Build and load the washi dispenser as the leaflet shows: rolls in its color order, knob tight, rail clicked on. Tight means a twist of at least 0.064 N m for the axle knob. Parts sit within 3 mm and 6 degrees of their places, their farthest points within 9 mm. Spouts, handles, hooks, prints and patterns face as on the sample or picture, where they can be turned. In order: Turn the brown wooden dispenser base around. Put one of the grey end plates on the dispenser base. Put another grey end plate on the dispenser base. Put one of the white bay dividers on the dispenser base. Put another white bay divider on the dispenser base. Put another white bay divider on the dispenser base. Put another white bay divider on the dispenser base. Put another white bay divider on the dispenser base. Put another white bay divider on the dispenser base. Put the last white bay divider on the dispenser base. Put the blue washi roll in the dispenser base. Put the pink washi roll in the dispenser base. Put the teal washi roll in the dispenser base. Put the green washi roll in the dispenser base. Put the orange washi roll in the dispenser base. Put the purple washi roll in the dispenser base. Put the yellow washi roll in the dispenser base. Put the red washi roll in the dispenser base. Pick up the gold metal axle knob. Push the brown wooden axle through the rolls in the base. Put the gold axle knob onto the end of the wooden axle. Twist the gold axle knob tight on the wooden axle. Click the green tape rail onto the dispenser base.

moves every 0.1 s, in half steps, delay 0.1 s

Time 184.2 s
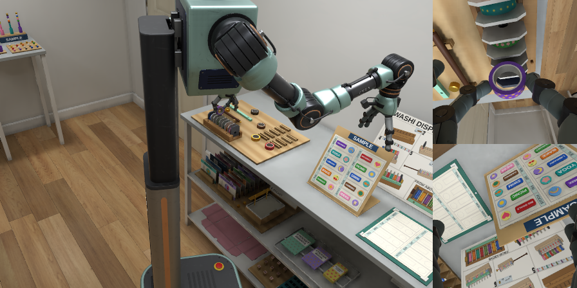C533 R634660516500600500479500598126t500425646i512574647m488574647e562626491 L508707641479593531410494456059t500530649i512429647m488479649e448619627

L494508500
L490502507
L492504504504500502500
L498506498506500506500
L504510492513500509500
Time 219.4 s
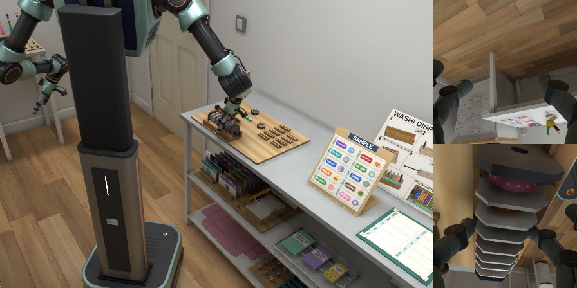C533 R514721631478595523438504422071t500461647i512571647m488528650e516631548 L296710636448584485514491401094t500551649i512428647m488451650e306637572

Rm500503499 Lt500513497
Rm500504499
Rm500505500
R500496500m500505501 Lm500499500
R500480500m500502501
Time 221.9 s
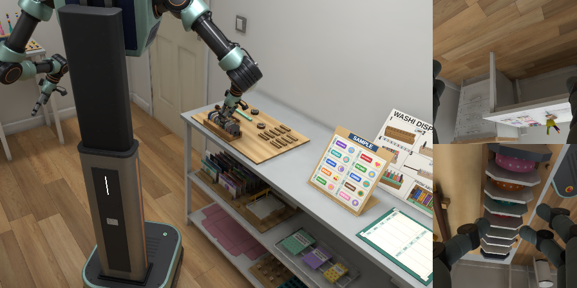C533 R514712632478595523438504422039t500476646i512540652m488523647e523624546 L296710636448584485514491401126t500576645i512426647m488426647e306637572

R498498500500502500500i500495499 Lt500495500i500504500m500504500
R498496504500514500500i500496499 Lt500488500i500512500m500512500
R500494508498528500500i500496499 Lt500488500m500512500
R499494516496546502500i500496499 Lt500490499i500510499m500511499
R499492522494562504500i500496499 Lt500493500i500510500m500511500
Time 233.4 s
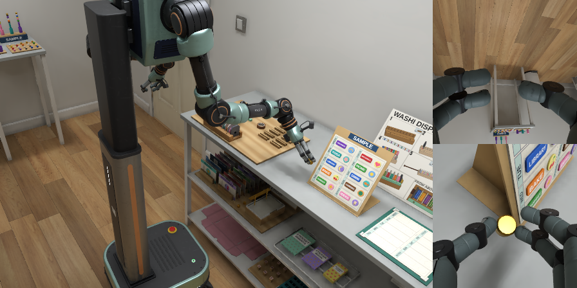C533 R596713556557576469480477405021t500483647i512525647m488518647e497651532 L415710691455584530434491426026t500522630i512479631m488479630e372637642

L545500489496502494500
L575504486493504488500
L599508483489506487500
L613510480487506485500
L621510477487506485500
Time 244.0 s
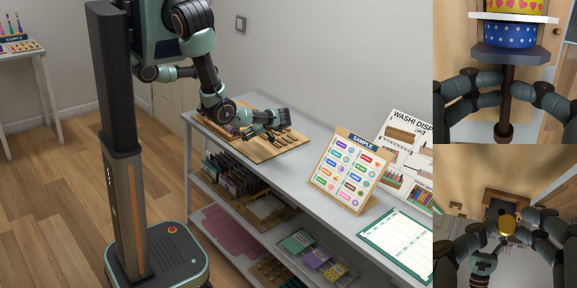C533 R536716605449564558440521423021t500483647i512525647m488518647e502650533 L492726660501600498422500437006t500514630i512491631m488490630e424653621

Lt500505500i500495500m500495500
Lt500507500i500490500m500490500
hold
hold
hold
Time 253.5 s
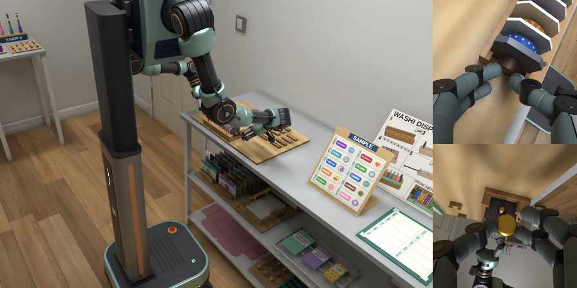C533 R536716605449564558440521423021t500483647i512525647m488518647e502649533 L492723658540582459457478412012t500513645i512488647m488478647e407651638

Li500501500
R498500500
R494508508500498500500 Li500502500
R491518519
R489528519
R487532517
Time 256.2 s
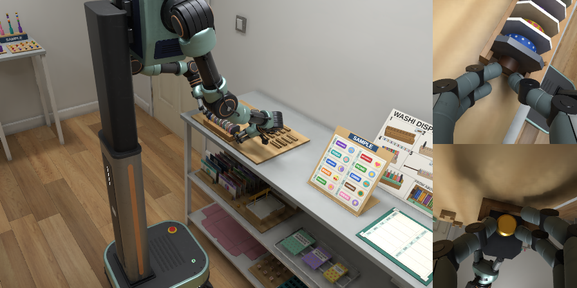C533 R530725613449564557440521423021t500483647i512525647m488518647e503648540 L492723658540582459457478412011t500512646i512489647m488478647e407651638

R496498502m500496500
Rm500495499
Rm500492498
Rm500491497
hold
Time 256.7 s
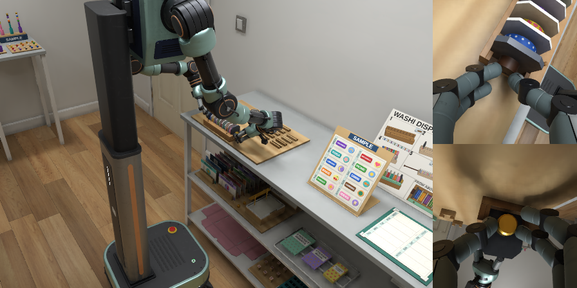C533 R530725614449564558440522423020t500484646i512525647m488518648e503648540 L492723658540582459457478412011t500512646i512489647m488478647e407651638

R500498498
hold
hold
Rt500492500m500506500
Rt500494499
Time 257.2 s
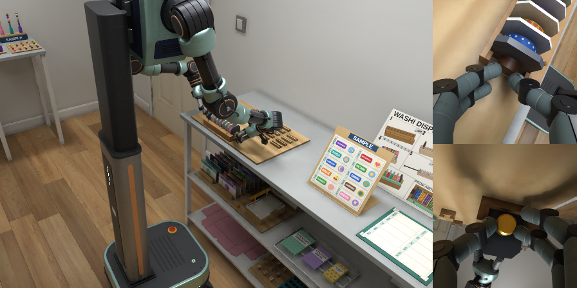C533 R530724614449564558440522423020t500483647i512525647m488517647e503648540 L492723658540582459457478412011t500512646i512489647m488478647e407651638

Rt500495498m500506499
Rt500495498m500506500
Rt500493499m500503500
Rt500490501m500500501
Rt500497501
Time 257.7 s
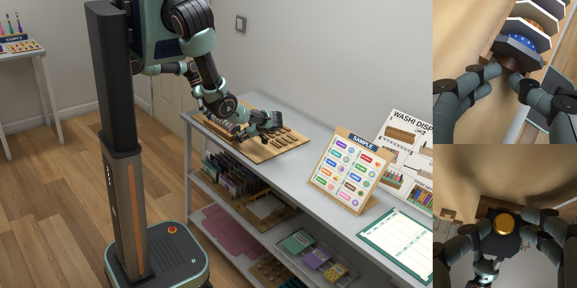C533 R530724614449564558440522423031t500476644i512525647m488524647e503648540 L492723658540582459457478412011t500512646i512489647m488478647e407651638

Rt500501502m500498500
Rt500505502m500497499
Rt500505503
Rt500506502m500499500
Rt500506500m500501500
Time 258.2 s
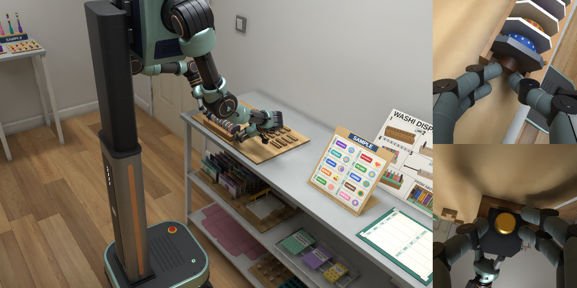C533 R530724614449564558440522423032t500474647i512525647m488522647e503648540 L492723658540582459457478412011t500512646i512489647m488478647e407651638

R494504496t500505498
R496502494t500499498
R501500490498498500500t500496498
R509498481502494496500t500496498 L498498500
R517496475505486488500t500498499 L498498502498500500500
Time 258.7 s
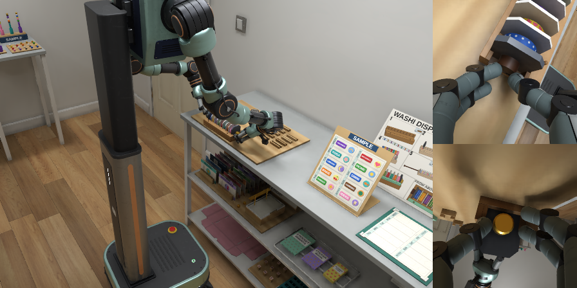C533 R530724613449564557441522423030t500476646i512525647m488522647e503648540 L492723658540582459457478412011t500512646i512489647m488478647e407651638

R513496477511470473500t500501500 L498490502496500498500t500501498i500500499
R507496484516456461500 L496480502494500494500t500501499i500499500
R503494488518450455500 L496480500494500494500
R501494490519446451500 L498484498494500494500
R501494488519444451500 L502490494494500494500
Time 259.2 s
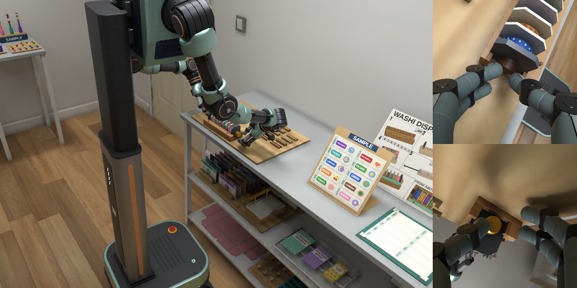C533 R534724608451572550475543413031t500476645i512525647m488522647e502648538 L492721658542579456456475413012t500512645i512489647m488478647e405650640

R501496486519446451500 L504496492
R503496488519446451500 L507500490
R501496488518450457500 L507502490
R501498490514462467500 L506500492
R500500494509476477500
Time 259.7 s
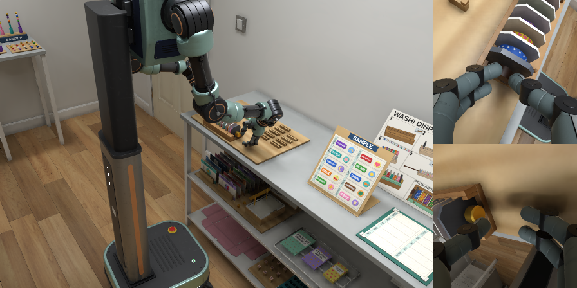C533 R535723605463583542540555426030t500476646i512525647m488522647e494650537 L493720657544577454456474414012t500513645i512489647m488478647e406650640

R500500496503488488500
hold
hold
hold
Rt500491500i500495500m500495501
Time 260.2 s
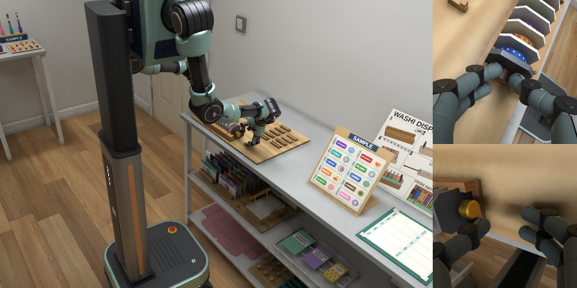C533 R535724604467585541553552434030t500476646i512525647m488522647e491651537 L494720656544577454456474414012t500513645i512489647m488478647e406651639

Rt500488501i500491497m500491497
Rt500488501i500491497m500491497
Rt500488501i500491497m500491497
Rt500488500i500491496m500491496
Rt500488500i500491497m500491497
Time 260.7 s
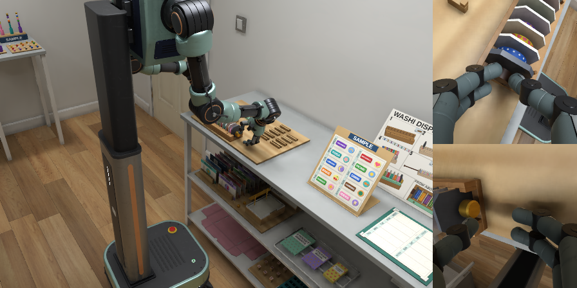C533 R535724604467585541553553434035t500461647i512514644m488512644e491651537 L494720656544577454456474414012t500513645i512489647m488478647e406651639

Rt500488499i500491496m500491496
Rt500489499i500492496m500492496
Rt500492500i500492496m500492496
Rt500494500i500492495m500492495
Rt500495500i500493496m500492495
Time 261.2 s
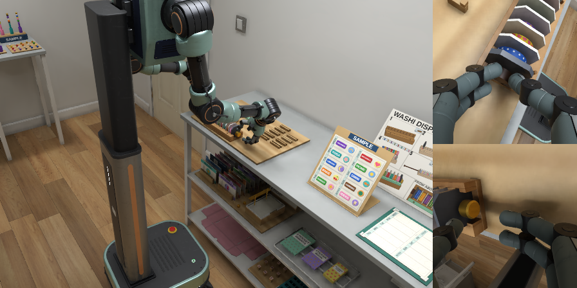C533 R535724604467585541553553434039t500445646i512502638m488500638e491651537 L494720656544577454456474414012t500513645i512489647m488478647e406651639

Rt500495500i500493497m500493495
Rt500494500i500494498
Rt500496500i500495498
Rt500496500
Rt500496500
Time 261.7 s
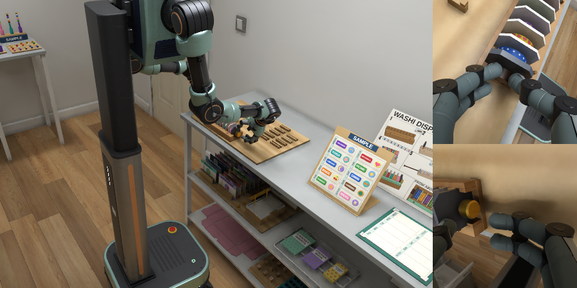C533 R535724604467585541553553434037t500438646i512493634m488492633e491651537 L494720656544577454456474414012t500513645i512489647m488478647e406651639

Rt500496500
Rt500496499
Rt500496499
Rt500499500
hold
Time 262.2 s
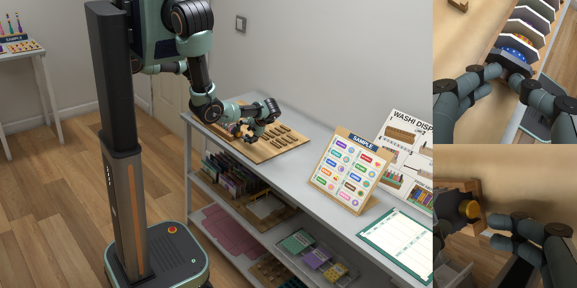C533 R535724604467585541553553434043t500432645i512492633m488492633e491651537 L494720656544577454456474414012t500513645i512489647m488478647e406651639

Rt500501500
Rt500502500
Rt500499499
Rt500497498
Rt500496498
R500500500t500502500 L498500498
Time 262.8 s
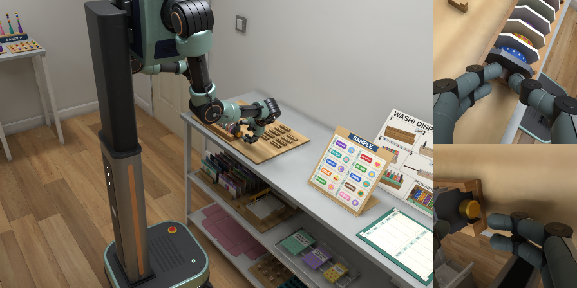C533 R535724604467585541553553434044t500431645i512492633m488492633e491651537 L494720656544577454456474414012t500513645i512489647m488478647e406651639

R504508500502498500500t500503501 L498504498500498498500
R508516498 L498510498500496498500
R506518496500498500500t500509503 L500512498
R502520498 L502510496
R502528496t500514505 L502506498
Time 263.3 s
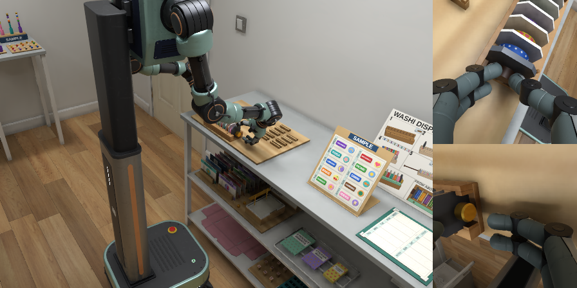C533 R536726604466584542554554435050t500425643i512492633m488492633e494650537 L493722656546576454457474413012t500513645i512489647m488478647e406651639

R504536494t500517506 Lt500500501i500500499
R508534500t500519508 Lt500500502i500501499
R512526507t500520508 Li500502499
R519524517 Lt500501503i500503499
R521522521t500518508 L504506498t500502502i500505499
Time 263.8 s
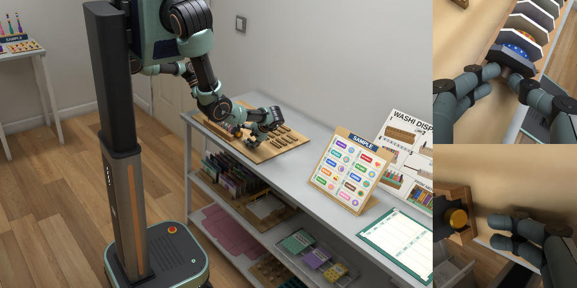C533 R538729604463582545553558438060t500414639i512492633m488492633e500649538 L493722656546576455457474413011t500511646i512487647m488478647e406651639

R513502515 L504506498
R498484506
R479484491
R469496478 Lt500500498i500501500
R477520477t500512505 Lt500500497
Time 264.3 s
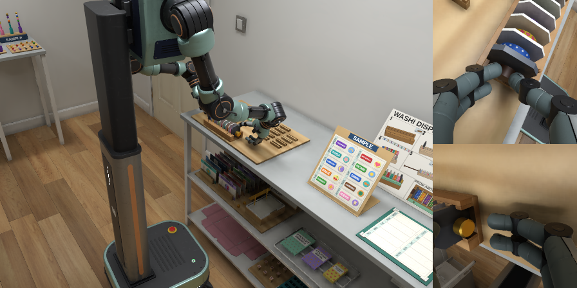C533 R539726607465583543554556437052t500422643i512492633m488492633e499649539 L494722657546576454457474414012t500513647i512489647m488478647e406651639

R491536486t500514505 Lt500499496i500499499
R502534496t500517506 Lt500498497
R506524506 Lt500498499
R513522513 Lt500497501i500502499
R519520519t500519508
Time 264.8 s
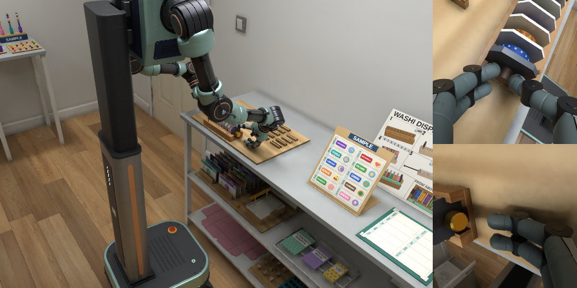C533 R538729605464582544553557437061t500414640i512492633m488492633e500649538 L494722656546576455457474413012t500512643i512487646m488478647e407651639

R513502515
R496484504
R479484489 Lt500503503i500505500
R469496478 Lt500505504i500507500
R477518479t500513505 Lt500505504
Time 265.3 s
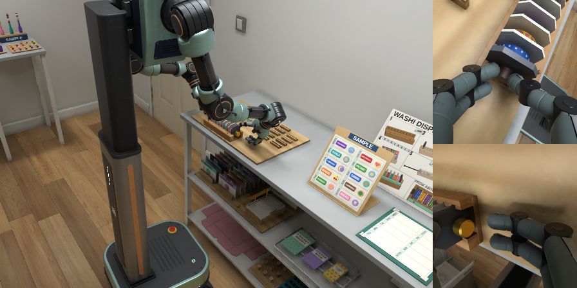C533 R539726606465583543554556437053t500422644i512492633m488492633e499649539 L494722656546576454457474414012t500512645i512487647m488478647e406651639

R491534486t500514505 Li500508499
R502536496t500517506
R506526504 Lt500503501i500508497
R513524513
R519522521t500519508
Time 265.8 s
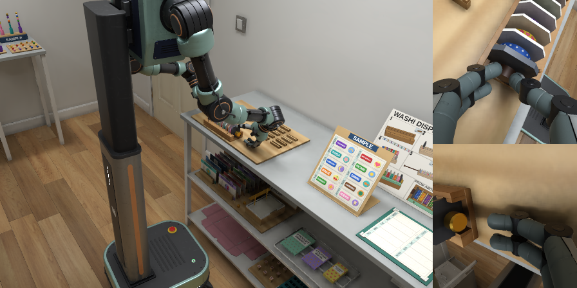C533 R538729605464582545553558438060t500415640i512492633m488492633e500649538 L494722657546576455457475413012t500513647i512489648m488478647e406651639

R513504515 L502506494498500502500
R498484506 Lt500499498i500499498
R479484491 Lt500498497i500496499
R469496478 Lt500496496i500495499
R475520475t500513504 Lt500496497i500497499
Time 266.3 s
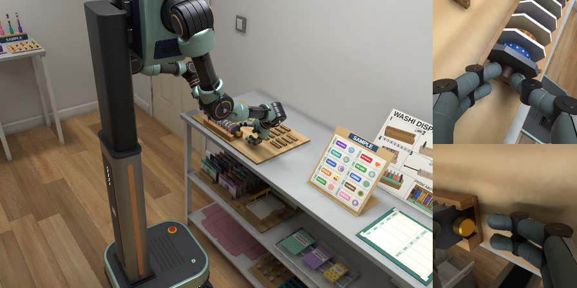C533 R540726607465583543554556437052t500423644i512492633m488492633e499649539 L494722657546576454457474414013t500513645i512488647m488478647e406651639

R491536484t500514505 Lt500496499i500500499
R502534496t500517506 Lt500497501i500504499
R506526506 Lt500499503i500508499
R515522515 Lt500498503i500507500
R519522521t500519508 Lt500500504i500507501
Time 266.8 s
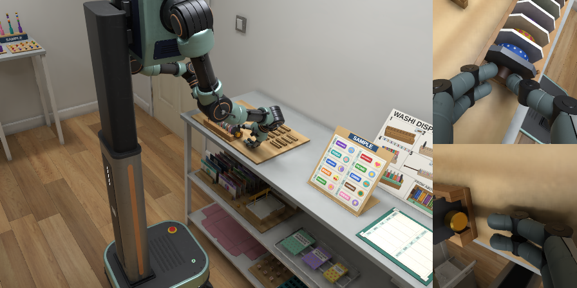C533 R538729604464582544553557438060t500414640i512492633m488492633e500649538 L494722656546576454457474413011t500510644i512485647m488478647e407651639

R513504515
R498484506 L504506500
R479484491 Lt500504498i500504497
R469494480 Lt500507498i500502498
R475502479t500513504 Lt500507498i500500498
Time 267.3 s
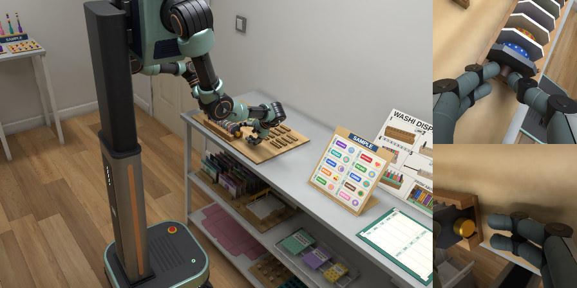C533 R539726606465583543554556437052t500423644i512492633m488492633e499649539 L493722657546576454457474414012t500512647i512487649m488478647e406651639

R487506489t500514504 Lt500506497i500501497
Rt500515505 Lt500503498i500502497
Rt500516505 Lt500500501
Rt500517505 Lt500496503i500502500
Rt500517505 Lt500496503i500503502
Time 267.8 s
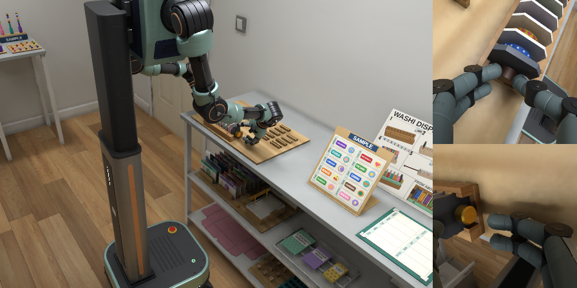C533 R537726605465583543553555436050t500425645i512492633m488492633e495650537 L494723656545576454457474414015t500516643i512489645m488478647e407651639

Rt500518505 Li500506501
Li500507501
Rt500518505
Rt500519505 Li500507498
Li500507496
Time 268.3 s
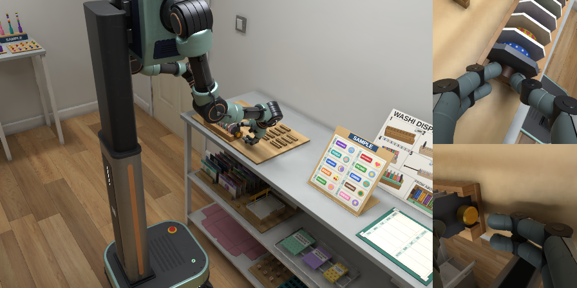C533 R536725605465583543553556436049t500426645i512492633m488492633e495650537 L494722656546576454457474414013t500514646i512489648m488478647e407651639

Li500504497
Li500501497
Rt500519505
hold
Li500502500
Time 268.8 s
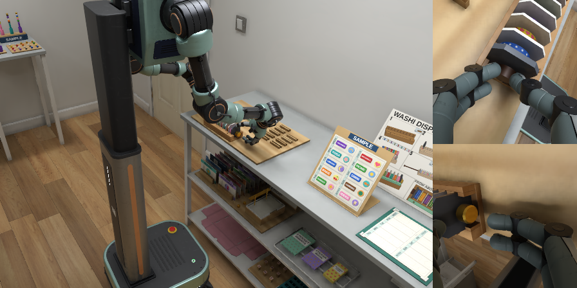C533 R536725605465583544553556436048t500427646i512492633m488492633e495650537 L494722656546576454457474414013t500513646i512487647m488478647e407651639

Rt500520505 Li500504500
Li500505500
Li500507500
Li500508499
Li500508498
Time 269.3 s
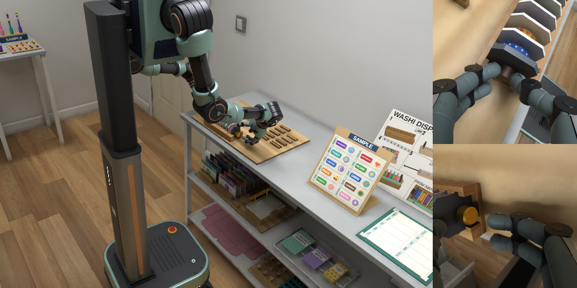C533 R536725605465583544553556436048t500427646i512492633m488492633e495650537 L494722656546576454457474414013t500513646i512488648m488478647e407651639

hold
hold
hold
Rt500519504
Rt500519504
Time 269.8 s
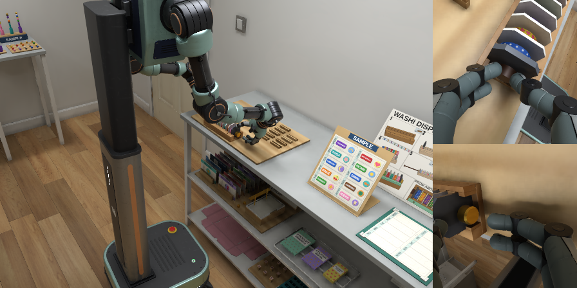C533 R536725605465583544553556437046t500428646i512492633m488492633e495650537 L494722656546576454457474414013t500514646i512489648m488478647e407651639

hold
Rt500519504
Rt500520504
hold
hold
hold
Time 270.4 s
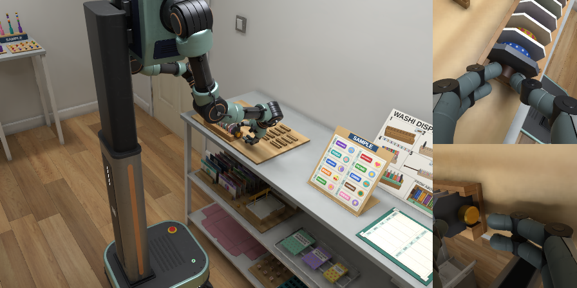C533 R536725605465583544553556437046t500429646i512492633m488492633e495650537 L494722656546576454457474413013t500514646i512489648m488478647e407651639

hold
hold
hold
hold
hold
hold
Rt500520504
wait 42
R500504492
R501494488492502496500
R503496488
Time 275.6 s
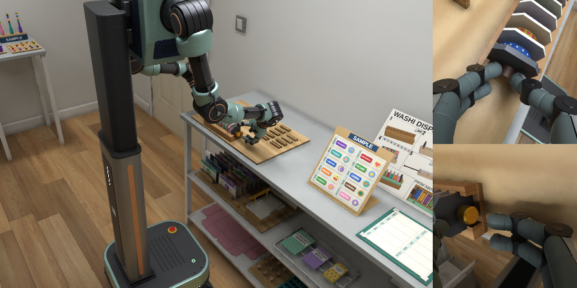C533 R537724604465583544553556437044t500431646i512492633m488492633e495650537 L494722656546576454457474414013t500514646i512489648m488478647e407651639

R505498490496500496500t500510501
R502506494
R498516496
R494514502
R494508506
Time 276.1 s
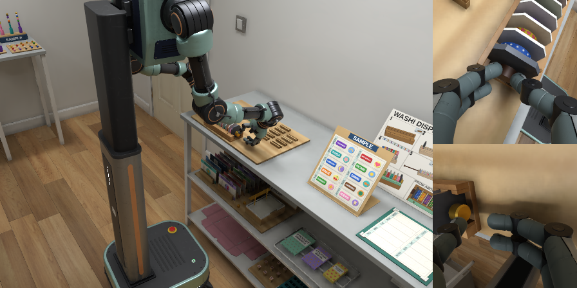C533 R537726602466585541553553434025t500449650i512492633m488492633e495651536 L494722656546576454457474414013t500514646i512489648m488478647e407651639

R496504504
hold
hold
hold
R500500500
R502498498498498500500
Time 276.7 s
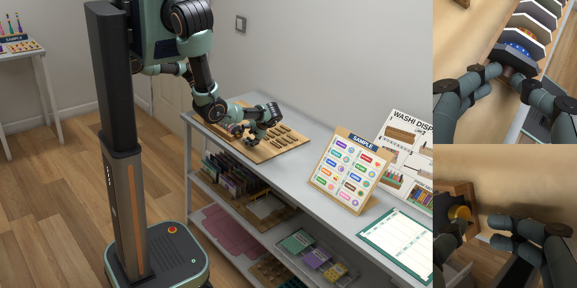C533 R537727603466584542554554435025t500450649i512492633m488492633e495650537 L494722656546576454457474414013t500514646i512489648m488478647e407651639

hold
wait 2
Rt500503501
Rt500483497
Rt500480496
Rt500480495
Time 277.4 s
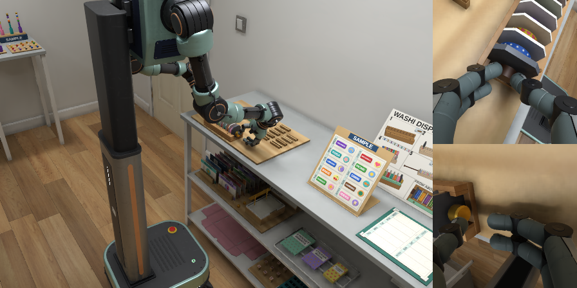C533 R537727603466585541554553435026t500449650i512492633m488492633e495650537 L494722656546576454457474414013t500514646i512489648m488478647e407651639

Rt500481493
Rt500489496
Rt500496499
Rt500505502
Rt500508503
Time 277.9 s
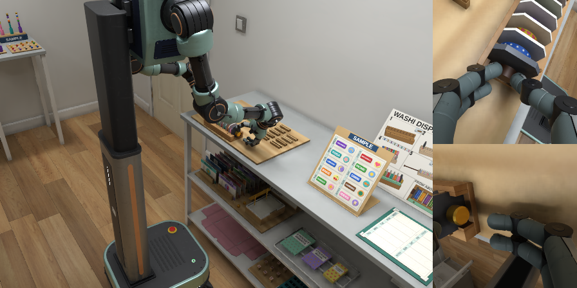C533 R537727603466585541554553435052t500423643i512492633m488492633e495650537 L494722656546576454457474414013t500514646i512489648m488478647e407651639

Rt500508502
hold
Rt500503500
R500500500
R498504502 L500502494
R498510502t500501500
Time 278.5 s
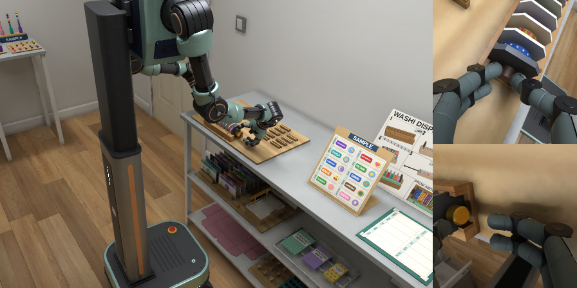C533 R537727603466585541554553435042t500433645i512492633m488492633e495650537 L494722656546576454457474414013t500514646i512489648m488478647e407651639

R498518500t500502500
R502524498t500501500
R508520502t500502500
R512514507t500507502
R517514515498500498500t500511503
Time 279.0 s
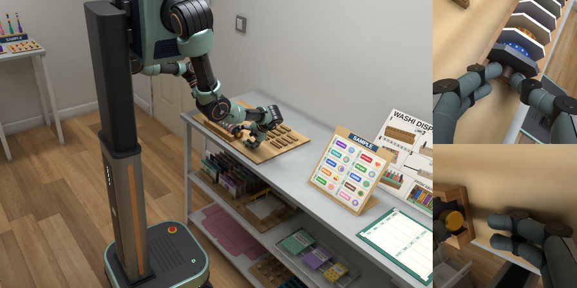C533 R538730604465584542554554436047t500428643i512492633m488492633e498649538 L494722656546576454457474413013t500514646i512489648m488478647e407651639

R517512517t500513504
R508492508t500514504 L500504496
R498468492
R481470481t500502500
R469488478t500498498
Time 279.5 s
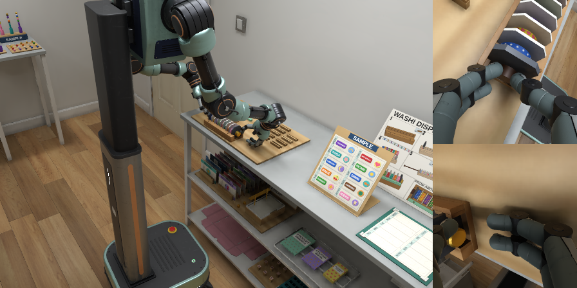C533 R541729607466584541554554435033t500441647i512492633m488492633e501648541 L494722656546576454457474414013t500514646i512490648m488478647e406651639

R477514483t500492498
R496528492t500490497
R508524502t500490497
R513516509t500495499
R517512519t500505503
